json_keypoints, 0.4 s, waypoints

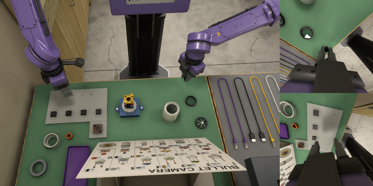R 440 -345 122, 0 0 -100, -93 -36 0, 50. L 386 140 65, 0 1 -100, -86 -51 0, 14. Base. Camera 833 -86 796, -46 3 -89, 6 100 0
{"right": {"points": [439.3, -344.7, 242.2, 472.6, -332.5, 122.3, 406.9, -357.5, 122.1]}, "left": {"points": [385.9, 139.2, 184.8, 371.5, 131.4, 64.7, 400.4, 148.4, 64.8]}, "base": [0.0, 0.0, 0.000]}

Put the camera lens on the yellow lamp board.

{"right": {"points": [440.0, -345.4, 241.6, 473.2, -333.0, 121.7, 407.6, -358.0, 121.5]}, "left": {"points": [427.9, 39.7, 223.8, 426.6, 24.8, 103.8, 429.8, 54.3, 103.8]}, "base": [-0.1, 0.0, 0.000]}
